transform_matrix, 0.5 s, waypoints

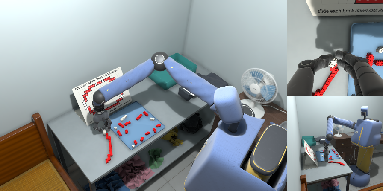R 853 95 827, -4 -3 -100, -32 -95 4, 8, tips 0 -17 177, 15 9 178, -15 17 178. Base. Camera -61 921 2320, 41 -59 -69, -80 -60 3
matrix: 0.947 -0.319 -0.040 0.853 -0.320 -0.947 -0.033 0.095 -0.028 0.045 -0.999 0.827; gripper: 0.008; thumb: 0.000 -0.017 0.177; index: 0.015 0.009 0.178; middle: -0.015 0.017 0.178
base: 0.000 0.000 0.000

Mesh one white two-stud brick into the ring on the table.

matrix: 0.950 -0.311 -0.025 0.852 -0.311 -0.950 -0.013 0.094 -0.020 0.020 -1.000 0.815; gripper: 0.000; thumb: 0.000 -0.015 0.176; index: 0.015 0.010 0.177; middle: -0.015 0.014 0.177
base: 0.000 0.000 -0.001
